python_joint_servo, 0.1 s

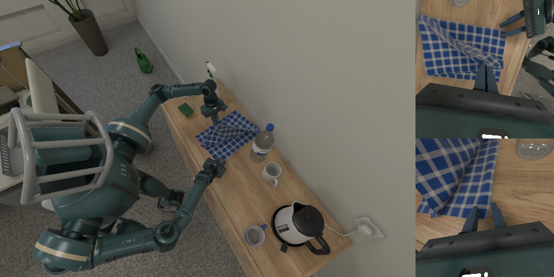R joints 74 -22 -111 56 -111 20 26, 417 335 817, 20 75 -63, 94 -32 -8, 29. L joints -21 70 43 108 89 -101 -34, 349 477 970, 22 -21 -95, -68 -74 1, 2. Torso joints 366. Camera 494 -89 1855, -16 46 -88, 96 27 -3
right.servo_j([1.284, -0.388, -1.940, 0.978, -1.944, 0.347, 0.453])
right.gripper.move(0.029)
left.servo_j([-0.372, 1.216, 0.750, 1.893, 1.548, -1.755, -0.599])
left.gripper.move(0.002)
torso.move(0.366)

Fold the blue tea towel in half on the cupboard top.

right.servo_j([1.279, -0.392, -1.944, 0.975, -1.943, 0.352, 0.455])
right.gripper.move(0.012)
left.servo_j([-0.371, 1.218, 0.748, 1.891, 1.549, -1.755, -0.600])
left.gripper.move(0.004)
